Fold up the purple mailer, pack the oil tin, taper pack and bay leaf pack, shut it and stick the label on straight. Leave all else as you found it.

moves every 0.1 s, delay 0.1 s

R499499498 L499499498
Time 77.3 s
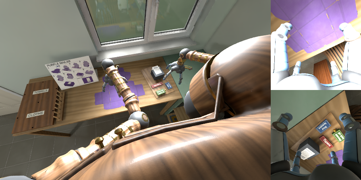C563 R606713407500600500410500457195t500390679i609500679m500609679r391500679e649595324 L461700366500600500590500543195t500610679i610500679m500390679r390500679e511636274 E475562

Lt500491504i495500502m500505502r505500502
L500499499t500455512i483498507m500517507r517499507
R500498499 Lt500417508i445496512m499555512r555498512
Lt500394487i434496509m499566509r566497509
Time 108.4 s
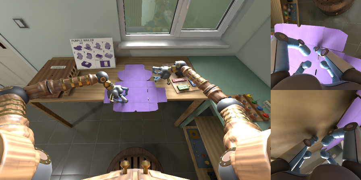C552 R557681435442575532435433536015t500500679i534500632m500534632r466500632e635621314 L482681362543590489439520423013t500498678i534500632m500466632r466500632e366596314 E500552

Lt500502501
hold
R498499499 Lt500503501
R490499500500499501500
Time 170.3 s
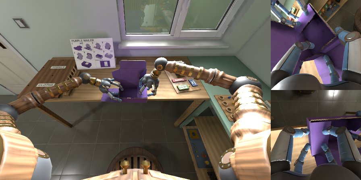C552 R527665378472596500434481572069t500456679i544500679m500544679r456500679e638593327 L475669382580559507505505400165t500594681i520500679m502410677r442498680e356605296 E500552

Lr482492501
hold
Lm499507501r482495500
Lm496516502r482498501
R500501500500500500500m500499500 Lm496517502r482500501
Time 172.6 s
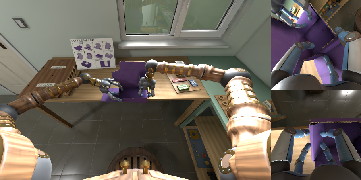C552 R528672378493600500431495572050t500462678i532500678m501532677r463499678e627588337 L475669382580559508506505400160t500594681i520500679m501415679r440498681e356605296 E500552

R502508499500500497500t500503499i495500498m499496498
R502509499499500497500i495500498m500496498r505501498
R502509499499500497500t500504499i493500498m500494498r507501498
R502507499500500498500t500504499i494499498m499494498r507501498
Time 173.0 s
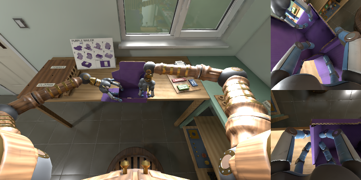C552 R528676378498600500430498572042t500466677i527501676m501527675r468499676e625588338 L475669382580559507506505400160t500594681i520500679m501415679r440498681e356605296 E500552

R502506499500500498500t500505499i493499498m499493498r508501498
R503506499t500504498i493499497m499493497r508501497
R504505499t500504498i492498497m498492497r508501497
R505505499t500505498i491497496m498491496r509501496
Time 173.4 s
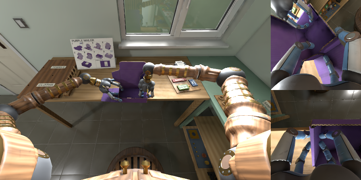C552 R529677378499600500430499572038t500469676i526503676m503526675r471499676e625589339 L475669382581559507506505400160t500594681i520500679m501415679r440498681e356606296 E500552

Rt500505498i490497495m497490496r510501496
R505504499t500505498i489497495m497489495r510502495
Rt500505498i488497495m497488495r510502496
Rt500506498i487497494m497487494r511502495
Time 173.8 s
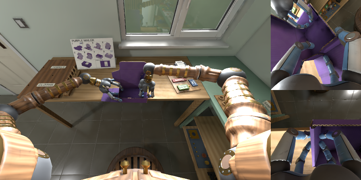C552 R529677378498600500430499572035t500471675i525504675m504525675r473498675e625589338 L475669382581559507506505400160t500594681i520500679m501415679r440498681e356606296 E500552

Rt500506497i486496493m497486493r512502494
Rt500507497i485496493m496485493r513502494
Rt500507496i484496492m496484492r514502493
R504504500500500498500t500508496i483496491m496483491
R504505500500500496500i482496491m496482491r515502492
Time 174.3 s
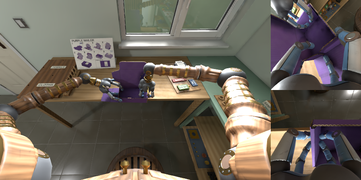C552 R529677378498600501430498572033t500472675i525504675m504525675r474498674e625589338 L475669382581559507506505400159t500594681i520500679m501415679r440498681e356606296 E500552

R503506499499501494500t500509496i481496490m496481490r516502492
R503508499499501494500t500509495i481495489r516502491
R503509499499500494500t500509495i482495490m495482490r516503491
R501508499499500494500t500508496i486496492m496486492r514503492e485496509
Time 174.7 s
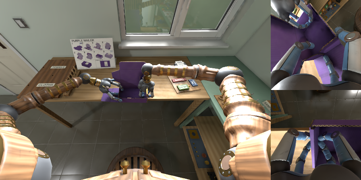C552 R530679378505600500431504572020t500476672i516503670m503516671r480497671e621588341 L475669382580559507506505400159t500594681i520500679m501415679r440498681e356605296 E500552

R500508499500500494500i490497494
R499506499500500494500t500508498i487499494m499487494r513503495
R499507499500500495500t500508497i486499493m498487493r513504495
R499507499i485499492m498485492r514504494
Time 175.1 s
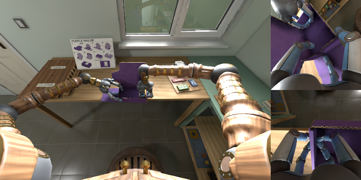C552 R530680379513599500431509572013t500479672i512501670m502512670r483496671e616586344 L475669382580559508506505400158t500594681i520500679m501416679r440498681e356606296 E500552

Rt500510494i485499490m498485490r517504490
R501506499499500503500t500511494i484499490m498484490r517505489 Lr488499499
R501505499499500507500i483499489m498484489r518505489 Lr487498499
R502504498500500509500t500512493i482499488m498483488r519505488 Lr486497499
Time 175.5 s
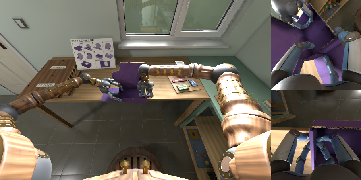C552 R530680379508600500431506572013t500479672i512501670m502512670r484495670e619588342 L475669382580559507506505400158t500594681i520500679m501416679r442498679e356606296 E500552

R502503498500500508500i481499487m498482487r519505488 Lr483496501
R501503499500501505500t500512493i480499486m498480486r519505487 Lr482496501
hold
hold
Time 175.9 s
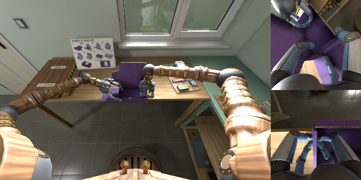C552 R530680378500600500430500572012t500481671i512502670m502512670r485495670e624590338 L475669382580559507506505400158t500594682i520500679m501416679r441497680e356606296 E500552

Rm499480485 Lt500515496m500492500r512503499
Lt500514497m500489499r511505499
Lt500513497m500485498
Lt500508499m500489499r504503500
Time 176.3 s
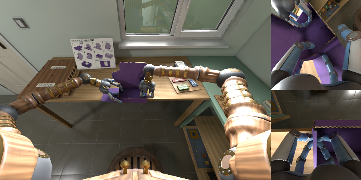C552 R530680378500600500430500572012t500480671i512501670m502512670r485495670e625590338 L475670382581558507505504400182t500608678i520500679m501406678r452500678e357607295 E500552

Lt500507499m500494500r504502500
Lt500507498m500496501r505503500
Lt500509496m500496500r506503499
Lt500509496m500495500r506504499
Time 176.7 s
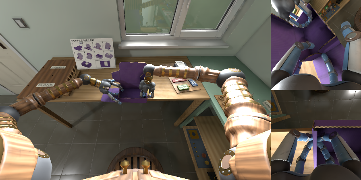C552 R530680378500600500430500572012t500480671i512502670m502512670r485495670e625590338 L475671382582558506505504400195t500618676i520500679m501398678r457501679e357608295 E500552

Lt500507497m500495500r505503499
Lt500506498m500495500
Rm498479485r518506489 Lt500506497m500495499
Lt500508495m500494499
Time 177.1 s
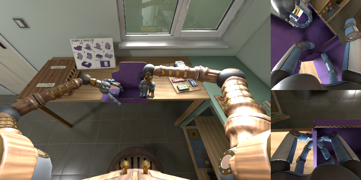C552 R530680378500600500430500572012t500480671i512501670m502512670r485495670e625590338 L475671381582557506505504400195t500628672i520500679m501391678r460502678e357608295 E500552

L500499499500501500500t500507496m500494499
L498495498500504500500t500505497
L494490497500506500500e501494507
L486483498500505500500
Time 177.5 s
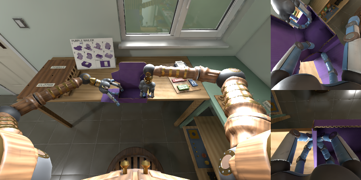C552 R530680378500600500430500572012t500480671i512501670m502512670r485495670e625590338 L474668381582557502500504400195t500633668i520500679m501385677r461503678e357607296 E500552

L480477499t500501500
L479469499t500498502
L482462499t500492505m500499499e490479497
L485462499t500489506m499499499
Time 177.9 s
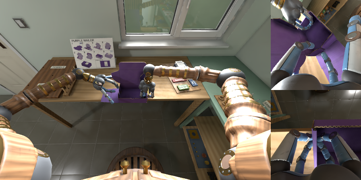C552 R530680378500600500430500572012t500480671i512501670m502512670r485495670e625590338 L465655381582557501498504400195t500631670i520500679m501385677r461504678e352599292 E500552

L487468496
L492479487
L497489479e492493487
L501495474
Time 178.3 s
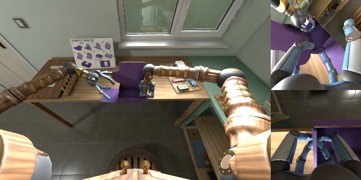C552 R530680378500600500430500572012t500480671i512501670m502512670r485495670e625590338 L461645376582557501498504400195t500623674i520500679m500384676r461504678e348594287 E500552

L504498473
L509498473
Rt500511494m498478484r517507489 L513498474m501502502
L512499480501502500500m502505503e498498496
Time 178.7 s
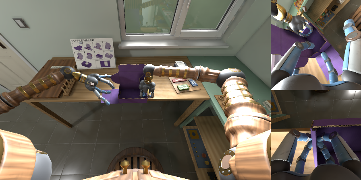C552 R530680378500600500430500572012t500480672i513501670m503512670r486496670e625590338 L464644364582557502499504400195t500623674i520500679m499381674r461504678e345594279 E500552

L505501486503504500500m503508504
Rm496478483r516505489 L489504491510509500500m504511505
Rt500512493m496480486 L473508493517514500500m504513505
Rr515504490 L464510493522517500500e500522475
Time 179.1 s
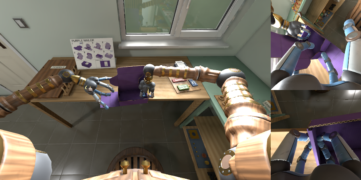C552 R530680378499600500430499571013t500480672i513501671m505512670r487497670e625590338 L459646360582557500487519403195t500623674i520500679m502387678r461504678e344598272 E500552

Rm494480486r514504490 L462510493523518500500m501505501e501519477
Rr513503491 L469509494519515501500m499499498
L479506496513510501500m497493496
L490502498507506501500m496489494
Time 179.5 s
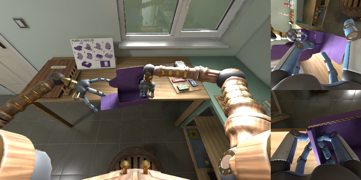C552 R530680378499600500430499571013t500480672i514501671m506513670r488498670e625590338 L445651358582557499468546417195t500623674i520500679m500386676r461504678e345605263 E500552

L498500499m497489495
Rt501512493i478500484m493479485r513502491 Lm500494498
Lm503503503
L501500499500500500500m507507505
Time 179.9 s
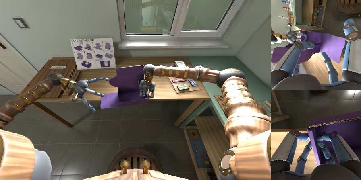C552 R530680378499600500430499571013t500480672i514501671m505512670r488497670e625590338 L444651358582557499466547419195t500623674i520500679m497376672r461504678e345606263 E500552

Lm507503502
Rt501511493r513501491 Lt500479510i501500502m504510505r502499503
L502499499t500436518i505498506m502538515r500497508
Lt500400510i505496507m499564517r506494510
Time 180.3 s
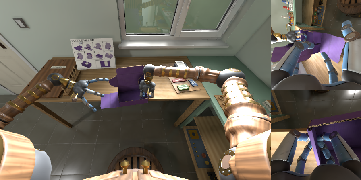C552 R530680378499600500430499571013t500480672i513501670m505512670r488497670e625590338 L444651358582557499467547419190t500596686i522499682m503386678r461503682e345606262 E500552

Lt500383480i505496505m496578512r505494508
Lt500414469i507497504m497555504r507496503
Rt501511493i479499485m496480485 Lt500456476r506498500
Ri480498485 Li499499500m499512499
